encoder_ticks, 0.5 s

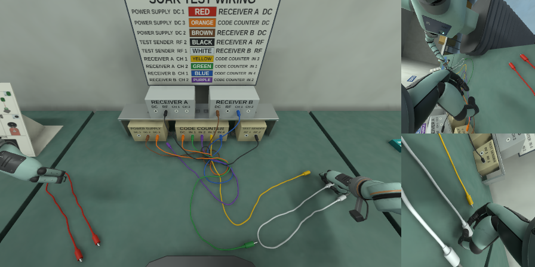R joints 6 99 -39 115 25 -25 56, 397 -473 7, 13 -32 -94, 92 39 0, 2, tips 15 27 90, 15 49 91, 6 36 59. L joints 49 121 -58 122 -43 68 38, 334 352 201, 32 -12 -94, 34 94 0, 8, tips 15 -25 90, 14 -55 92, 5 -36 62. Torso joints 230. Base. Head 0 39. Camera 150 0 554, 68 0 -73, 0 -100 0
2115,3173,1604,3357,2337,1758,2689,2,15,27,90,15,49,91,6,36,59,2608,3429,1390,3433,1554,2825,2478,8,15,-25,90,14,-55,92,5,-36,62,230,0,0,2048,2048,2492

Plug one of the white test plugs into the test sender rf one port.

2109,3195,1611,3368,2341,1764,2699,0,15,34,88,17,42,89,6,36,56,2608,3429,1390,3433,1553,2825,2479,9,14,-25,90,14,-54,92,5,-37,62,230,0,0,2048,2048,2492
